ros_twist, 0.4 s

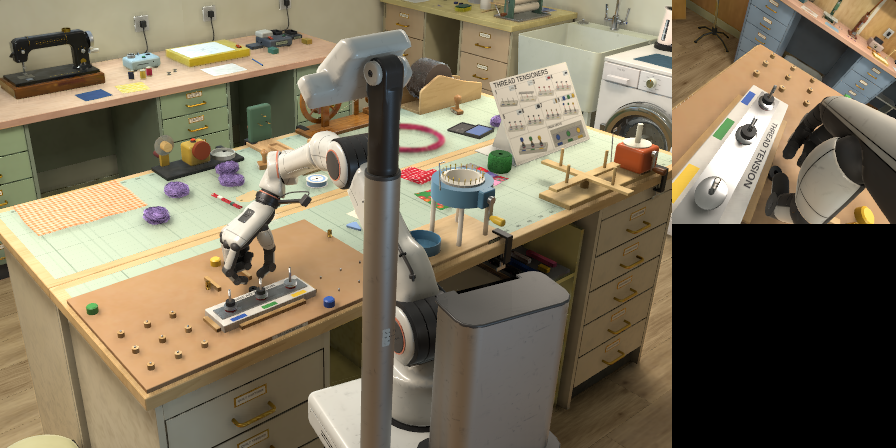R 636 143 41, -12 -2 -99, -21 98 0, 11, tips 24 43 155, 25 90 157, 9 62 105, -14 57 94, -30 55 84. Base. Camera -973 645 1042, 81 -37 -45, -41 -91 0

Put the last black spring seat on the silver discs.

twist: {linear: {x: -0.001, y: 0.001, z: -0.005}, angular: {x: 0.00, y: 0.00, z: 0.01}}
gripper: {position: 0.012}
thumb: {thumb_x: 0.000, thumb_y: 0.000, thumb_z: 0.000}
index: {index_x: 0.000, index_y: 0.000, index_z: 0.000}
middle: {middle_x: 0.000, middle_y: 0.000, middle_z: 0.000}
ring: {ring_x: 0.000, ring_y: 0.000, ring_z: 0.000}
little: {little_x: 0.000, little_y: 0.000, little_z: 0.000}
cmd_vel: {linear: {x: 0.000, y: 0.000}, angular: {z: 0.000}}
